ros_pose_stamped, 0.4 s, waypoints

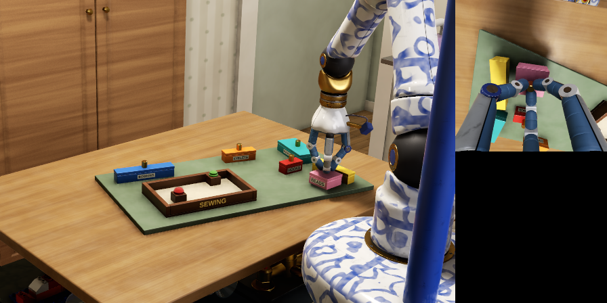R 417 -202 61, 0 0 -100, 37 93 0, 9, tips 0 -13 145, 10 6 145, -10 6 145. Base. Camera -575 1094 720, 66 -65 -37, -69 -72 4
pose: {position: {x: 0.4174, y: -0.2018, z: 0.0607}, orientation: {x: -0.187, y: -0.982, z: -0.001, w: 0.002}}
gripper: {position: 0.0086}
thumb: {thumb_x: 0.0000, thumb_y: -0.0130, thumb_z: 0.1453}
index: {index_x: 0.0103, index_y: 0.0056, index_z: 0.1449}
middle: {middle_x: -0.0104, middle_y: 0.0061, middle_z: 0.1449}
base: {forward: 0.0000, left: 0.0000, turn_left: 0.000}

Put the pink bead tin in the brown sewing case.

pose: {position: {x: 0.4174, y: -0.2020, z: 0.0872}, orientation: {x: -0.187, y: -0.982, z: -0.001, w: 0.001}}
gripper: {position: 0.0000}
thumb: {thumb_x: 0.0000, thumb_y: -0.0040, thumb_z: 0.1408}
index: {index_x: -0.0023, index_y: -0.0014, index_z: 0.1374}
middle: {middle_x: 0.0024, middle_y: -0.0014, middle_z: 0.1375}
base: {forward: -0.0001, left: 0.0000, turn_left: 0.000}
